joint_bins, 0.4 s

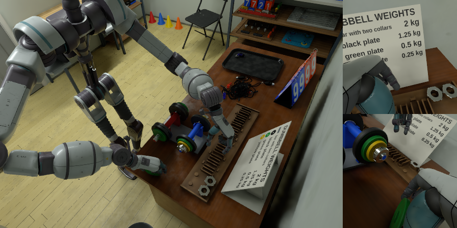R joints 81 63 -111 114 29 -29 65, 547 -217 55, -5 13 -99, 91 41 0, 65, tips 21 -2 154, 21 112 155, 8 54 93. L joints 48 20 -38 88 33 -70 50, 774 16 144, -10 -41 -91, -99 -7 14, 40, tips 22 -17 153, 22 -99 155, 9 -54 93. Torso joints 551. Base. Camera 990 -549 1090, -42 50 -75, 82 56 -9

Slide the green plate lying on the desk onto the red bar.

128 128 128 128 128 128 128 137 128 126 128 128 125 128 128 128 128 147 101 94 100 80 121 123 86 128 128 128 128 128 128 128 128 128 128 128 128 128
